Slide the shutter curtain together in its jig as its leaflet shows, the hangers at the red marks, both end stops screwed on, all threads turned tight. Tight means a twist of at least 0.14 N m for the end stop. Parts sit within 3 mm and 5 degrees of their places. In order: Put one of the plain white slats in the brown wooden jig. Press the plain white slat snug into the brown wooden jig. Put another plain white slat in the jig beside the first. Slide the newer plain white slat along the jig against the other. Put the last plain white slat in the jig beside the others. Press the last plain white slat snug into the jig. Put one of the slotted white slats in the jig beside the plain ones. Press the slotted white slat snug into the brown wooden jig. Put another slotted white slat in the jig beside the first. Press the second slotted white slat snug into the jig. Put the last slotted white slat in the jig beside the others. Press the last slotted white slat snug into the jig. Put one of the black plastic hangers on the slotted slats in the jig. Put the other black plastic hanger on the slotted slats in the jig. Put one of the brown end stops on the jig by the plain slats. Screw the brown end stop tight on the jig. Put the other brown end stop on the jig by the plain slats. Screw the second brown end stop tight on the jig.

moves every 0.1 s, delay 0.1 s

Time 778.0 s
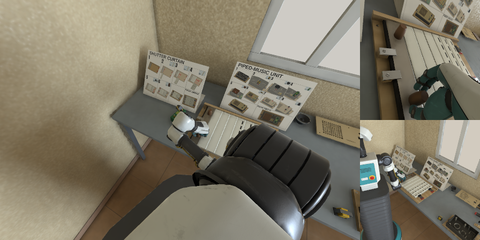C554 R522680354500600500587500550028t515525624i524568625m506568625r490541561l478540555e546631271 E458554

R500498499500437500500r500500502l501499504
R500498500500437500500r500500502
R499499500501438500500r500500502
R498499499500438501500r500500502
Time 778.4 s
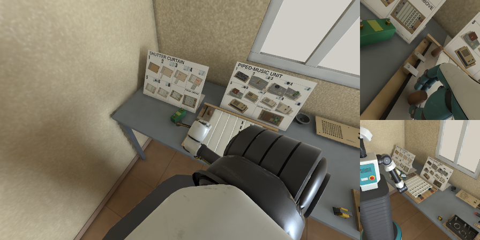C554 R522680355501600500518500598029t515525624i523569625m506569625r490541564l479539559e571620269 E458554

R498498499500438501500
R498498500500447501500r500499501
R498498500500457501500
R498498500500464501500
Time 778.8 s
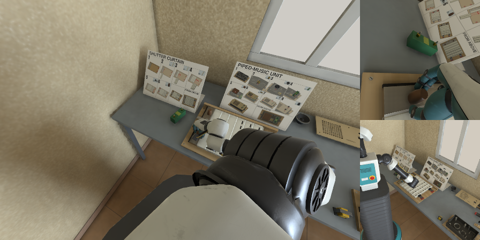C554 R522680354501600500448500586029t515525624i523569625m506569625r490541565l479539559e586605279 E458554

R499498500500466500500
R499498500500469500500
R499498500499471500500
R499499501499472500500
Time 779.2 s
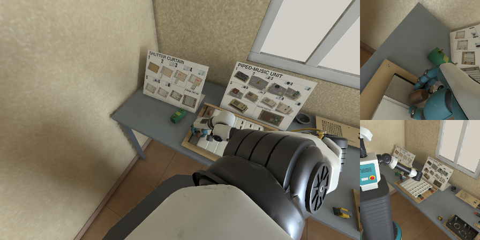C554 R522680354501600501414500552029t515525624i523569625m506569625r490540566l479539559e591593292 E458554

R499499501499472500500
R499498500500470500500
R499497499500467500500
R498497499499466500500
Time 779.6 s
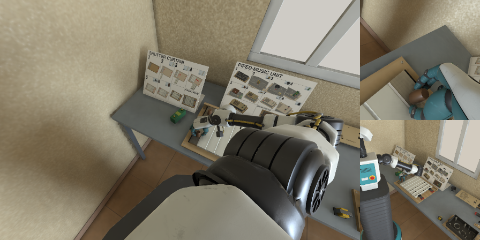C554 R522680354501600501401500514029t515525624i523569625m506569625r490540566l479539559e589588301 E458554

R498498499499463500500
R498499499499458500500
R499499500500452500500
R499498500500448499500
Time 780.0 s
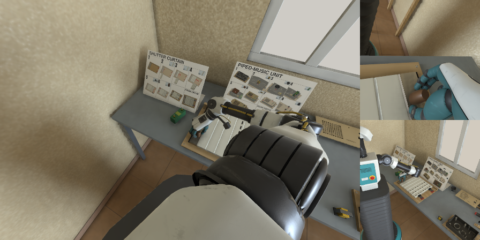C554 R522680354500600501407500462029t515524624i523569625m506569625r490540566l479539559e581597305 E458554

R499499500500446499500
R498499499499458499500
R498498499499478498500
hold
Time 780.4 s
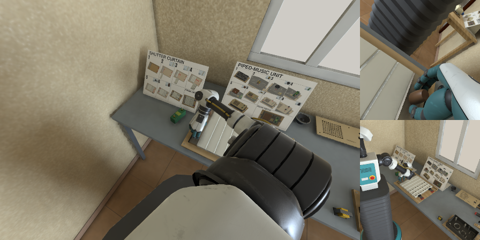C554 R521680354498600500453500412029t515524624i523569625m506569625r490540566l479539559e562611308 E458554

hold
hold
R500499499500500500500
Rt500505500i500496500m501495500
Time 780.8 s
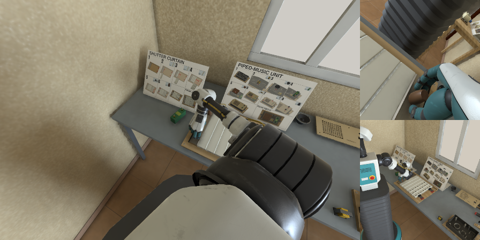C554 R522680354500600500458500409029t515524624i523569625m506569625r490540566l479539559e560612308 E458554

hold
Rt500505500i500496500m500495500
Rt499500500i500496500m499500500
Rt500504499i500499500m500497499
Rt501512496i500496498m500494497r500501498l500500498
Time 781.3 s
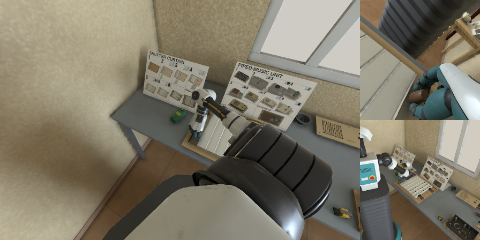C554 R522680354500600500458500409023t515527625i524565626m506566626r490540566l479539559e560612308 E458554

Rt502520494i499492497m500490496r500500497
Rt502521493i499491497m499489496r500500497l501500497
R499498499500505500500r500500497
R500498499501524500500i498491498r500500497l501501497
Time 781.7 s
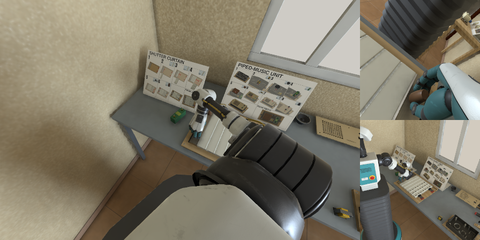C554 R522680354500600500457500410019t516530624i524564625m506564625r490540563l479539557e560612308 E458554

R500498499501544500500r500500497
R500498499500552500500t501519494r500500497l500500498
R500498499500551501500i499490497r500501497l500500498
R499498500500548501500
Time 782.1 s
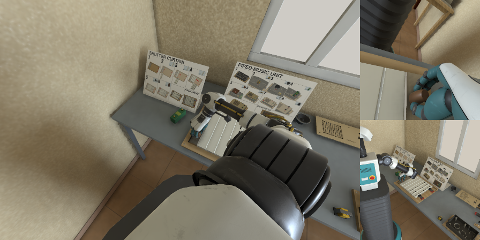C554 R522680354501600500415501447019t515530624i523564625m505564625r490540559l479540554e574603306 E458554

R499498500500542500500
R499499500501537500500t503519494i498491497r500501499l500501499
R500499500501535500500
R500498500501533500500
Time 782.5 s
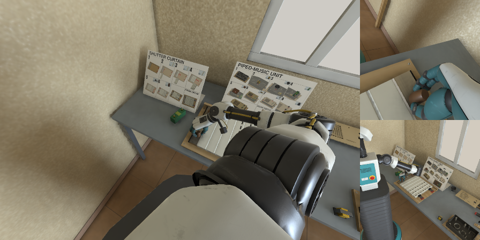C554 R522680354501600500400501503018t515531624i524564625m505564625r490541557l479540552e587590303 E458554

R499499500501530500500i498490497r499501499l500501499
R499499500501529500500
R499498500500528500500
R499498500500529500500
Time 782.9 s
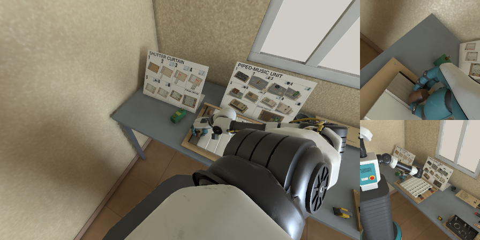C554 R522680354500600500413500549019t515531624i524565625m505564625r490542556l478542551e591592293 E458554

R499499501501532500500
R499498500501534500500
R499498500501535500500
R499499501500543500500
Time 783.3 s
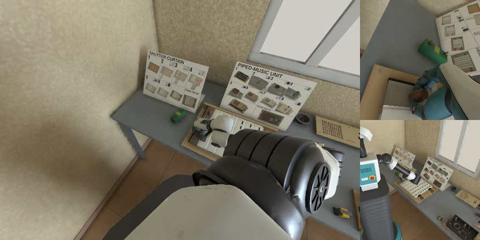C554 R522680354500600500439500579018t516531624i524565625m505564625r490542556l478542551e589600284 E458554

R499499501500554499500
R499498501500561499500
R499498501501562499500
R500499501500562499500
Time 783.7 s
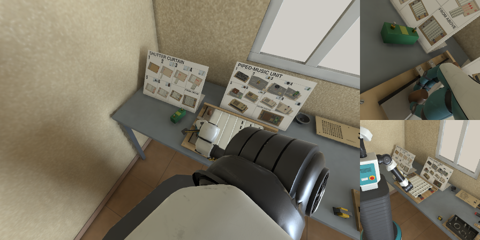C554 R522680354499600500520500598018t516530624i524564625m505563625r490542556l478542551e567623267 E458554

R500499501500562499500
R500498501500562499500
R500498501500560499500t500517495i499492498m500493497r500501500
R501498501499542499500t500507498i499497499m500497499
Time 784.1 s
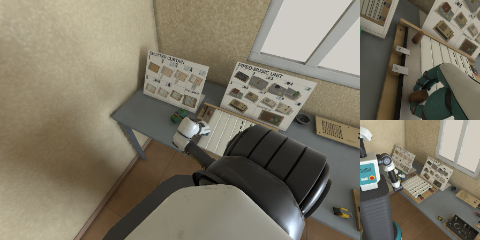C554 R522680354499600501583500556018t516530624i524564625m505563625r490542556l478542551e548631270 E458554

R501498500499519499500t501499500i500501500m500501500r500499500
Rt502497500i500503500m500502500r500499500
Rt502497500i500505500m500504500
hold
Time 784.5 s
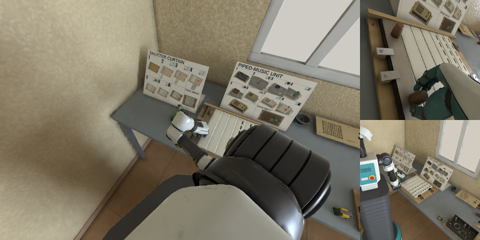C554 R522680354500600500595500532025t516526624i524566625m505566625r490542556l478542551e539632277 E458554

Ri500501500
hold
R499499500500498500500
R499499500500481500500
